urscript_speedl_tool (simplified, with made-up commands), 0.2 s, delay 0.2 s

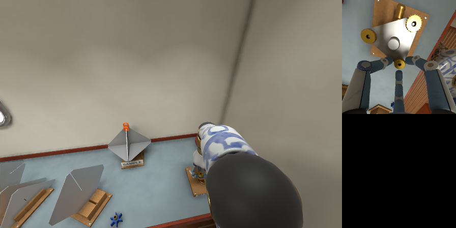R 139 562 368, 1 100 0, -6 0 -100, 33, tips 0 -24 146, 21 12 146, -21 12 147. Base. Camera 668, 0 54 84, 100 0 0

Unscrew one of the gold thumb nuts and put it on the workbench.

speedl(in_tool([0.007, 0.002, 0.013, 0.00, 0.00, 0.00]), a=5)
rq_move(205)
set_thumb([0.000, 0.013, 0.000])
set_index([-0.013, -0.006, 0.000])
set_middle([0.014, -0.009, 0.000])
set_base([0.000, 0.000, 0.00])
